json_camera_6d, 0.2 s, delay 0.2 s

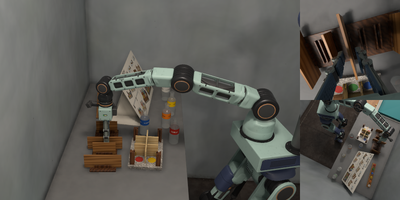R -210 175 1691, -4 86 51, -4 -51 86, 30. Base. Camera 1110, 4 -86 -51
{"arm": {"position": [-0.210, 0.175, 1.691], "rotation": [-0.999, -0.014, -0.052, -0.037, -0.513, 0.858], "gripper": 0.030}, "base": [0.000, 0.000, 0.000]}

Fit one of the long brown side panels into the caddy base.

{"arm": {"position": [-0.210, 0.183, 1.696], "rotation": [-0.998, -0.017, -0.053, -0.037, -0.520, 0.853], "gripper": 0.030}, "base": [0.000, 0.000, 0.000]}
